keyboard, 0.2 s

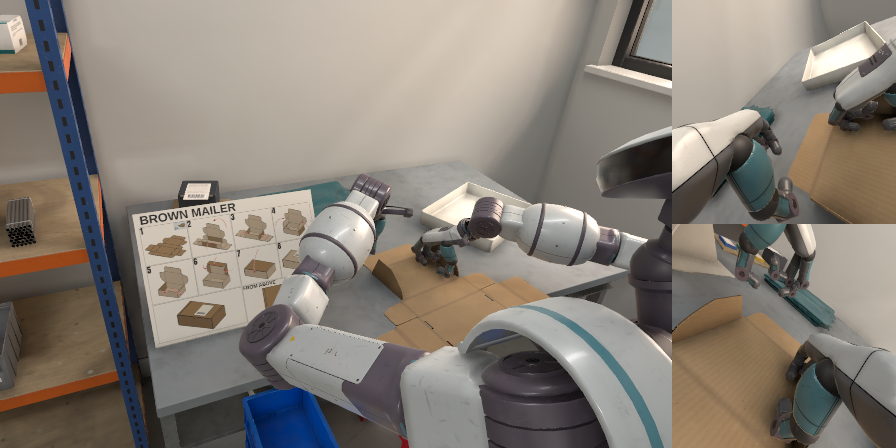R 328 802 1132, -1 100 0, -70 0 72, 18, tips 24 31 130, 26 85 131, 8 54 91. L 144 723 1132, -1 100 4, -12 4 -99, 24, tips 24 -27 133, 25 -90 135, 9 -54 93. Base. Camera 800, 3 51 86, 100 -6 0

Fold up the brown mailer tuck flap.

R> z5 L> a4 f5 w14 k1 q7 l1
